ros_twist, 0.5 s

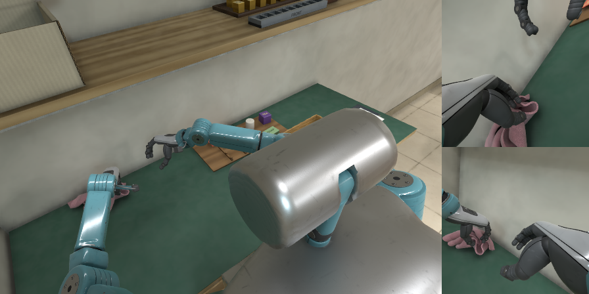R 702 72 132, 10 51 -85, 93 26 26, 50, tips 15 14 125, 21 80 125, 4 80 125. L 730 225 59, 22 3 -97, -95 25 -21, 20, tips 15 -29 124, 21 -64 125, 4 -64 125. Base. Camera -23 223 794, 65 -38 -66, -55 -84 -6

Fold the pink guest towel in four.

right_twist: {linear: {x: 0.000, y: 0.000, z: 0.000}, angular: {x: 0.00, y: 0.00, z: 0.00}}
right_gripper: {position: 0.051}
right_thumb: {thumb_x: 0.000, thumb_y: 0.000, thumb_z: 0.000}
right_index: {index_x: 0.000, index_y: 0.000, index_z: 0.000}
right_middle: {middle_x: 0.000, middle_y: 0.000, middle_z: 0.000}
left_twist: {linear: {x: 0.000, y: 0.000, z: -0.031}, angular: {x: 0.00, y: 0.00, z: 0.00}}
left_gripper: {position: 0.020}
left_thumb: {thumb_x: 0.000, thumb_y: 0.000, thumb_z: 0.000}
left_index: {index_x: 0.000, index_y: 0.000, index_z: 0.000}
left_middle: {middle_x: 0.000, middle_y: 0.000, middle_z: 0.000}
cmd_vel: {linear: {x: 0.000, y: 0.000}, angular: {z: 0.000}}
